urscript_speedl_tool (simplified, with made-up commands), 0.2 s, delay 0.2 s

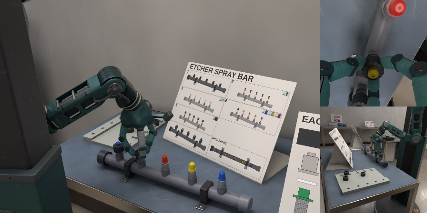R -86 465 822, 0 100 -1, -73 -1 -69, 25, tips 0 -22 152, 17 10 152, -18 10 152. Base. Camera 556, -2 37 93, 100 6 0

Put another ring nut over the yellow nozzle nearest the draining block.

speedl(in_tool([0.000, 0.000, 0.000, 0.01, 0.00, 0.10]), a=5)
rq_move(237)
set_thumb([0.000, 0.000, 0.000])
set_index([0.000, 0.000, 0.000])
set_middle([0.000, 0.000, 0.000])
set_base([0.000, 0.000, 0.00])
